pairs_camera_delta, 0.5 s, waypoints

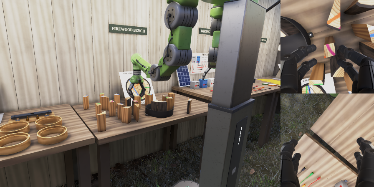R 617 -129 1510, -2 97 24, -97 -7 21, 126, tips 18 -74 147, 18 74 147, -18 74 147, -18 -74 147. L -26 12 1286, -2 97 24, -97 4 -25, 48, tips 19 32 146, 18 -32 146, -18 -32 147, -18 32 147. Base. Camera 484, 2 -97 -25

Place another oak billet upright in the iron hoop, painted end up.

R: position x=+0 y=+0 z=+0 index index_x=+0 index_y=+0 index_z=+0 middle middle_x=+0 middle_y=+0 middle_z=+0 ring ring_x=+0 ring_y=+0 ring_z=+0 | L: position x=-9 y=+10 z=+4 rotation rx=+0.4 ry=-5.7 rz=-1.1 thumb thumb_x=+0 thumb_y=+0 thumb_z=+0 index index_x=+0 index_y=+0 index_z=+0 middle middle_x=+0 middle_y=-1 middle_z=+0 ring ring_x=+0 ring_y=+0 ring_z=+0 | base forward=+0 left=+0 turn_left=+0.0
